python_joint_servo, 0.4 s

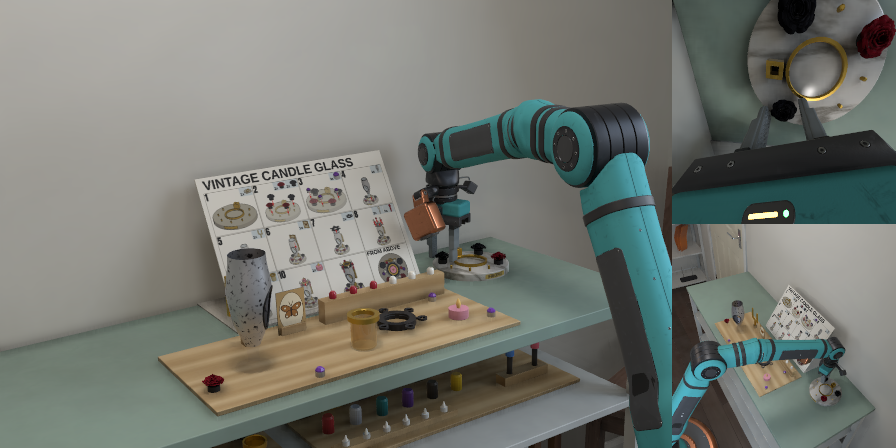R joints 2 24 81 0 74 -122, 887 -23 837, 0 0 -100, -86 -51 0, 40. Camera -759 833 1424, 90 -34 -27, -36 -93 -4
arm.servo_j([0.027, 0.415, 1.421, -0.003, 1.298, -2.130])
arm.gripper.move(0.040)

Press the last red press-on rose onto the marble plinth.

arm.servo_j([0.027, 0.408, 1.401, -0.004, 1.326, -2.129])
